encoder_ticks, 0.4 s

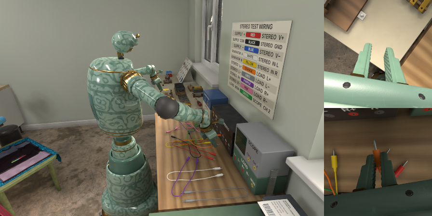R joints 33 87 -56 111 68 -52 66, 419 -482 71, 39 -8 -92, -21 -98 0, 10. L joints 42 63 -38 126 86 -106 82, 465 316 175, 40 2 -91, 1 -100 -2, 23. Torso joints 314. Base. Camera -194 -1170 707, 37 84 -41, 90 -43 -7
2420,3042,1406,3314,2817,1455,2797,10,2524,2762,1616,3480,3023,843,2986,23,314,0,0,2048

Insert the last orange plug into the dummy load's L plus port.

2395,3062,1397,3188,2857,1541,2761,0,2525,2762,1616,3480,3024,842,2986,23,314,0,0,2048
